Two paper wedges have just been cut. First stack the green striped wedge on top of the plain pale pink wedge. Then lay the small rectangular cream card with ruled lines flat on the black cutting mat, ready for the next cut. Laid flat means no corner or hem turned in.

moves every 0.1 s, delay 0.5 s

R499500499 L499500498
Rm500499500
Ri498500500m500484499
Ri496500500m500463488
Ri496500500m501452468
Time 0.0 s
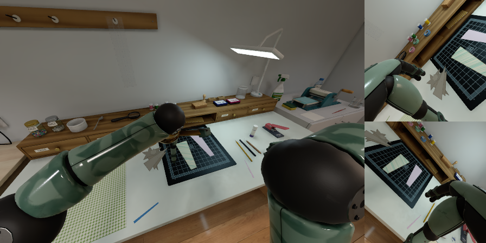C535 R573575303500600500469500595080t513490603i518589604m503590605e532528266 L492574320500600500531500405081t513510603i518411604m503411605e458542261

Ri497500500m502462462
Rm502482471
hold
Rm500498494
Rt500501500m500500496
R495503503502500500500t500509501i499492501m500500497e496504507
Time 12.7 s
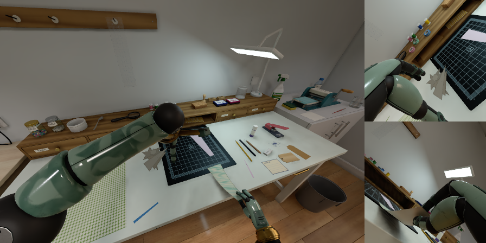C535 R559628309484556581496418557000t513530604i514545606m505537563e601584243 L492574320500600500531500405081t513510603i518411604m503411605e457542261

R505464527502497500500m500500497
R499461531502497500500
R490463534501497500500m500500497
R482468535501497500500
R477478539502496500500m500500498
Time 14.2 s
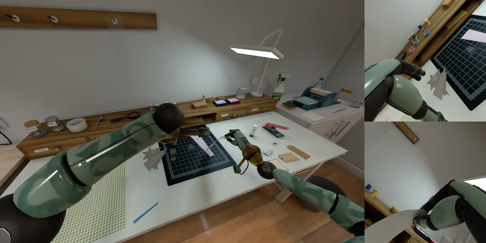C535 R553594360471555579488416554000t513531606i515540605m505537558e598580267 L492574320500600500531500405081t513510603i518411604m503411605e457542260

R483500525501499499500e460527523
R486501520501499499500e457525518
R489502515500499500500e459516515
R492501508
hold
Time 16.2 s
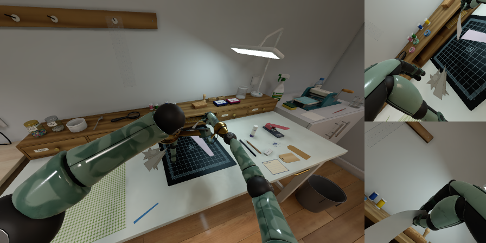C535 R532595396463553577483415550000t513531606i515540605m505537558e563597297 L492574320500600500531500405081t513510603i518411604m503411605e458542260

R508521483
R505516484
R504513485
R504514485499500499500
R504516485
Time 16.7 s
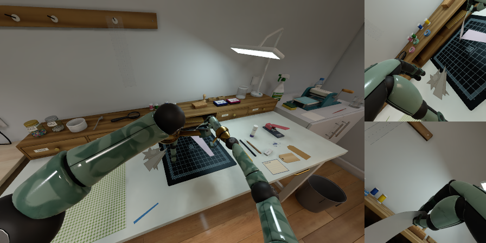C535 R536601392465553577484415551000t513531606i515540605m505537558e567602294 L492574320500600500531500405081t513510603i518411604m503411605e458542260

R504518484499500500500e509504491 Le503503502
R505519484499501500500e507500491
R506529482498501499500e506503489
R507535482496501498500e506507490
R503531485496500498500e503506493
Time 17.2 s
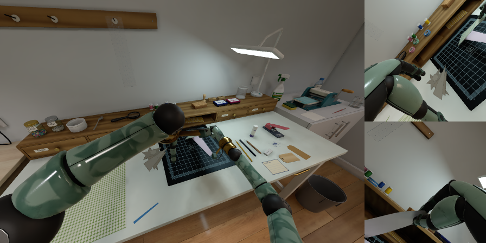C535 R539611385465554577484416552000t513531606i515540605m505537558e574607287 L492574320500600500531500405081t513510603i518411604m503411605e457542260

R500527488496500498500e500505496
R499522490496500498500
R499515492497500498500
R498507495
hold
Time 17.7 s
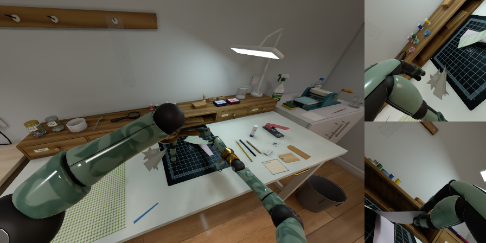C535 R542625377466558574483418555000t513531606i515540605m505537558e578610281 L492574320500600500531500405081t513510603i518411604m503411605e457542260

hold
hold
hold
R498487501503500501500
R497475504506500503500
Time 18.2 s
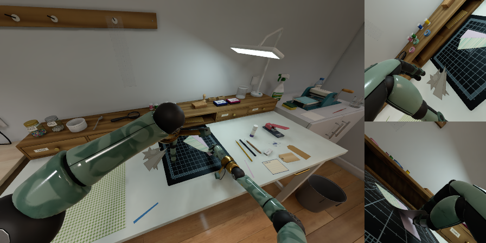C535 R543635374468562571480422559000t513531606i515540605m505537558e578612279 L492573320500600500531500405081t513510603i518411604m503411605e457542260

R495467507507500504500
R493462510507500503500
R490461513506500502500
R489462516505501502500
R487467519
R486470523
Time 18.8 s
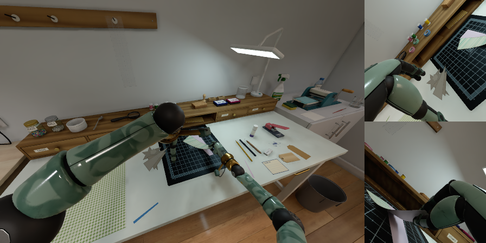C535 R542628376466557574482418555000t513531606i515540605m505537558e578612280 L492573320500600500531500405081t513510603i518411604m503411605e457542260

R486473525499500500500
R486475523498500499500
R489478515500504496500
R491482505502507494500
R492491498502507494500
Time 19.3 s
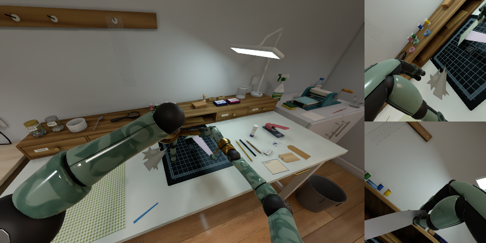C535 R537609386465550579486414549000t513531606i515540605m505537558e574607287 L492573320500600500531500405081t513510603i518411604m503411605e457542260

R496496496501508495500e487514499
R499497496501509495500e495504500
R499493496504511494500e497500501
R498491496506513493500e492502501
R498491496505511493500
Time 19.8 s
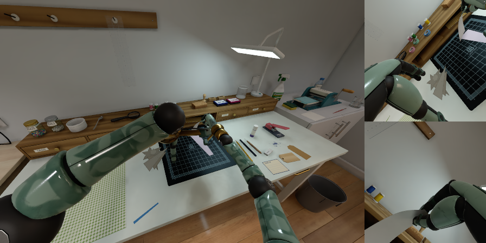C535 R531597396473553581483415550000t513531606i515540605m505537558e564597297 L492573320500600500531500405081t513510603i518411604m503411605e458541259

R498495496502506496500
R499498497
hold
hold
hold
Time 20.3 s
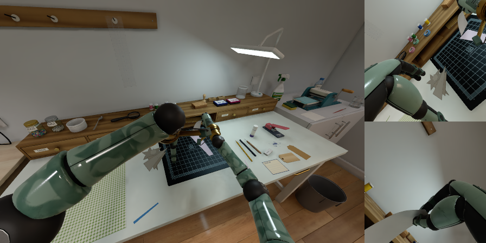C535 R531595396495550587484414548000t512531606i515540605m505537558e560601297 L492574320500600500531500405081t513510603i518411604m503411605e458542260

hold
R500498496
R500497496
hold
hold
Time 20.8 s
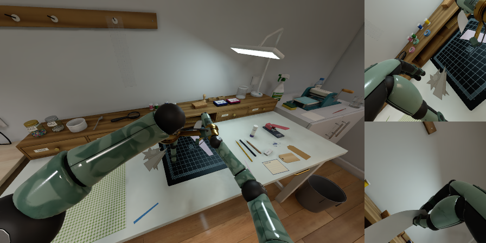C535 R531594396499549587483414548000t512531606i515540605m505537558e559602297 L492574320500600500531500405081t513510603i518411604m503411605e458542260

hold
hold
R491503495
R484508492500501500500e492505500
R486515488e498507498
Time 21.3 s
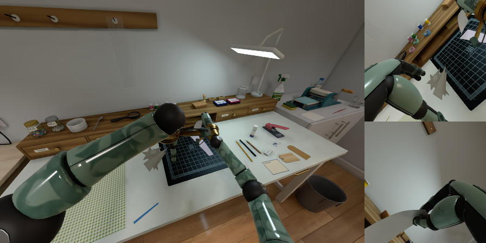C535 R531594395499549587483414548000t512531606i515540605m505537558e560602297 L492574320500600500531500405081t513510603i518411604m503411605e458542260

R492521484e505509494
R503522479e516507491
R512521476499500499500e524503489
R516522477497500499500e525499489
R515523479496500498500e522496491
R514525481496500498500e518496491
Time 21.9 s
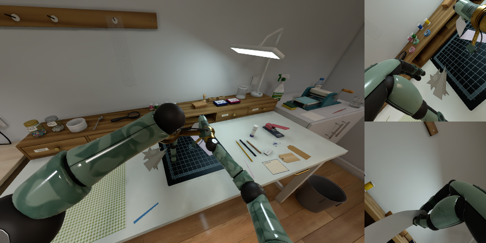C535 R527598393500549587484414549000t512531606i515540605m505537558e559604296 L492573320500600500531500405081t513510603i518411604m503411605e458542260

R513527483495500498500
R513528486494500497500
R512529488493500496500
R511528491493501496500
R509526493492501496500
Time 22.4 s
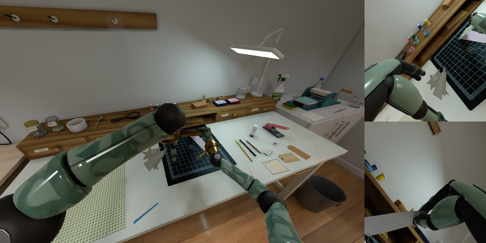C535 R532611382501552585482416551000t512531606i515540605m505537558e572605290 L492573320500600500531500405081t513510603i518411604m503411605e458542260

R507522495493500497500
R504516496495500498500
R502508497
R500502498499500499500
hold
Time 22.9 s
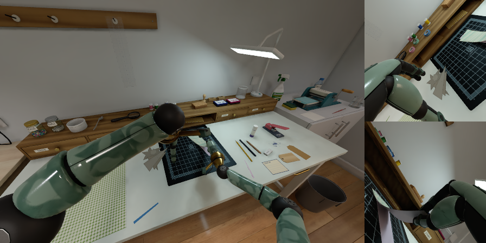C535 R539627375504561579478423560000t512531606i515540605m505537558e578605285 L492574320500600500531500405081t513510603i518411604m503411605e457542260

hold
hold
hold
hold
R499499500
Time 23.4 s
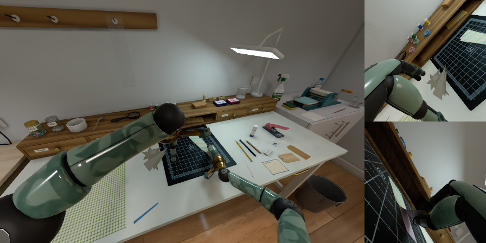C535 R542635374507567574475429566000t512531606i515540605m505537558e579605284 L492574320500600500531500405081t513510603i518411604m503411605e457542260

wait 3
R500498498t501506498i500496499
R500498497t501499499i499505501m500500502
R500498497t500491499i498515501m500500504
R501498496t501489499i498519501m500500505
R503497491t500490499i498517499
R506497486t500494500i499510499e509499492
